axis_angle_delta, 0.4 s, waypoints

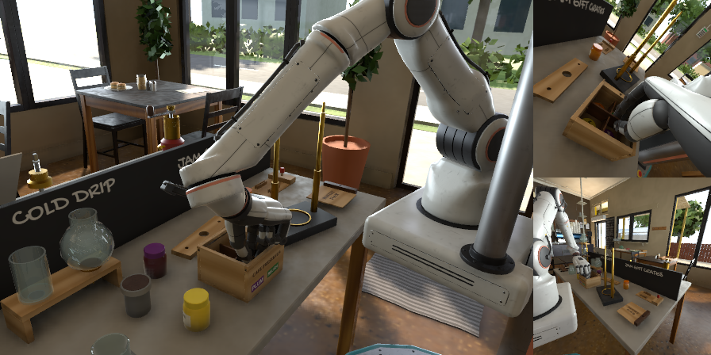R 315 395 843, 5 -11 -99, 25 -96 12, 0, tips 22 55 176, 34 75 178, 9 75 178, -15 61 80, -31 59 72. Base. Camera -212 884 1322, 66 -65 -38, -69 -72 4

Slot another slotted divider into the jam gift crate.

position: -0.1 0.1 -1.0; rotation: -0.96 -0.29 0.00 2.0; gripper: 0.0; thumb: 0.3 2.2 -0.8; index: -0.2 -0.9 -0.3; middle: -0.1 -1.2 -0.6; ring: 0.1 0.0 0.0; little: 0.1 0.0 0.1
base: 0.0 0.0 0.0
